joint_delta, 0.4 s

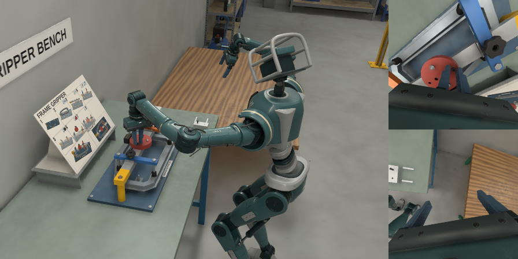R joints 129 66 -103 105 -86 91 -4, 477 -340 255, 40 -4 -92, 61 -73 30, 110. L joints 109 64 -97 80 -84 103 168, 480 444 165, -1 1 -100, 46 89 1, 16. Torso joints 335. Base. Camera -434 1545 1086, 43 -74 -51, -85 -52 5

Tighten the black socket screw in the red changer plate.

L500500501500500500500484 B500500500
